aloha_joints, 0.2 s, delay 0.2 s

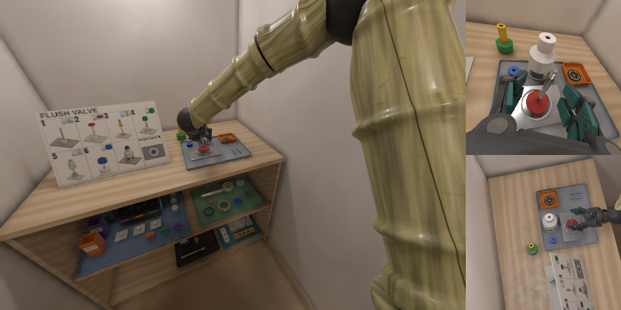R joints 142 2 41 102 79 45 106, 845 91 113, 78 -4 -63, -5 -100 0, 68. Torso joints 402. Base. Camera 139 -7 451, 84 -7 -54, -8 -100 0
[2.472, 0.035, 0.718, 1.773, 1.373, 0.778, 1.849, 0.60, 0.402, 0.000, 0.000, 0.000]

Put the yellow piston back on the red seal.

[2.529, 0.100, 0.800, 1.715, 1.543, 0.771, 1.564, 0.60, 0.402, 0.000, 0.000, 0.000]
